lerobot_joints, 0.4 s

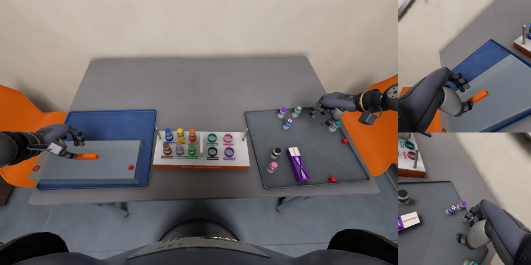R joints 89 78 -114 89 120 -33 -48, 509 -432 842, 1 0 -100, 78 62 1, 14, tips 15 26 124, 15 67 126, 6 43 74, -10 40 66, -22 39 60. L joints 27 99 -59 132 34 -38 67, 385 379 865, 0 0 -100, -100 0 0, 26, tips 15 -26 124, 24 -67 125, 7 -67 126, -10 -40 66, -21 -39 60. Torso joints 680. Base. Head -1 58. Camera 119 -1 1377, 53 0 -85, -1 -100 0
{"right_j1.pos": 88.7, "right_j2.pos": 78.0, "right_j3.pos": -114.4, "right_j4.pos": 89.2, "right_j5.pos": 119.9, "right_j6.pos": -33.5, "right_j7.pos": -47.7, "right_grip.pos": 15, "right_thumb_x.pos": 15.0, "right_thumb_y.pos": 26.0, "right_thumb_z.pos": 124.0, "right_index_x.pos": 15.2, "right_index_y.pos": 67.4, "right_index_z.pos": 125.7, "right_middle_x.pos": 6.0, "right_middle_y.pos": 43.2, "right_middle_z.pos": 74.2, "right_ring_x.pos": -10.1, "right_ring_y.pos": 40.4, "right_ring_z.pos": 66.1, "right_little_x.pos": -21.6, "right_little_y.pos": 39.0, "right_little_z.pos": 59.8, "left_j1.pos": 26.8, "left_j2.pos": 98.9, "left_j3.pos": -59.2, "left_j4.pos": 132.4, "left_j5.pos": 34.1, "left_j6.pos": -38.0, "left_j7.pos": 66.8, "left_grip.pos": 27, "left_thumb_x.pos": 15.2, "left_thumb_y.pos": -26.1, "left_thumb_z.pos": 124.5, "left_index_x.pos": 24.1, "left_index_y.pos": -66.8, "left_index_z.pos": 125.4, "left_middle_x.pos": 6.9, "left_middle_y.pos": -67.1, "left_middle_z.pos": 125.5, "left_ring_x.pos": -9.8, "left_ring_y.pos": -40.0, "left_ring_z.pos": 65.6, "left_little_x.pos": -21.4, "left_little_y.pos": -38.8, "left_little_z.pos": 59.5, "t1.pos": 679.5, "forward.pos": 0.0, "left.pos": 0.0, "turn_left.pos": 0.0, "pan.pos": -0.5, "tilt.pos": 57.8}

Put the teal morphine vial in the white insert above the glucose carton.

{"right_j1.pos": 82.7, "right_j2.pos": 72.5, "right_j3.pos": -112.2, "right_j4.pos": 64.8, "right_j5.pos": 142.1, "right_j6.pos": -43.7, "right_j7.pos": -74.0, "right_grip.pos": 15, "right_thumb_x.pos": 14.8, "right_thumb_y.pos": 25.8, "right_thumb_z.pos": 124.0, "right_index_x.pos": 15.0, "right_index_y.pos": 66.9, "right_index_z.pos": 125.7, "right_middle_x.pos": 6.0, "right_middle_y.pos": 43.3, "right_middle_z.pos": 74.5, "right_ring_x.pos": -10.1, "right_ring_y.pos": 40.5, "right_ring_z.pos": 66.2, "right_little_x.pos": -21.5, "right_little_y.pos": 39.6, "right_little_z.pos": 59.2, "left_j1.pos": 26.8, "left_j2.pos": 98.9, "left_j3.pos": -59.1, "left_j4.pos": 132.4, "left_j5.pos": 34.2, "left_j6.pos": -38.1, "left_j7.pos": 66.7, "left_grip.pos": 27, "left_thumb_x.pos": 15.4, "left_thumb_y.pos": -25.5, "left_thumb_z.pos": 124.5, "left_index_x.pos": 24.1, "left_index_y.pos": -66.9, "left_index_z.pos": 125.4, "left_middle_x.pos": 6.8, "left_middle_y.pos": -66.8, "left_middle_z.pos": 125.6, "left_ring_x.pos": -9.8, "left_ring_y.pos": -40.1, "left_ring_z.pos": 65.8, "left_little_x.pos": -21.2, "left_little_y.pos": -38.8, "left_little_z.pos": 59.5, "t1.pos": 679.2, "forward.pos": 0.0, "left.pos": 0.0, "turn_left.pos": 0.0, "pan.pos": -0.6, "tilt.pos": 57.7}
